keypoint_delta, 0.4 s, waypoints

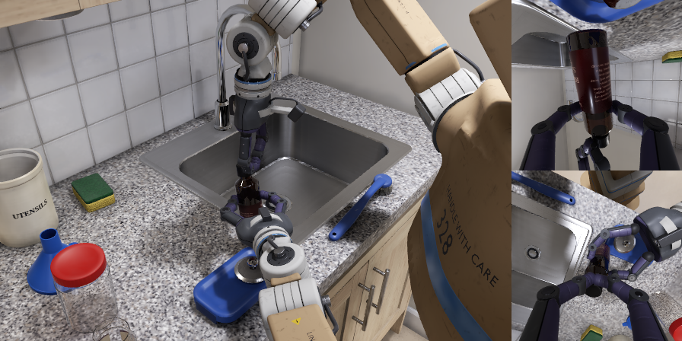R -1 473 695, 0 100 0, -37 0 -93, 0, tips 0 -9 142, 0 1 139. L -8 537 689, -23 17 96, -97 1 -24, 36, tips 0 26 145, 0 -26 147. Camera 832, 0 57 82, 100 -1 0

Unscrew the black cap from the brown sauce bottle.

R499500500481499499516499502t500496504i500509508 L503499500517500505489501497t500468486i500545475
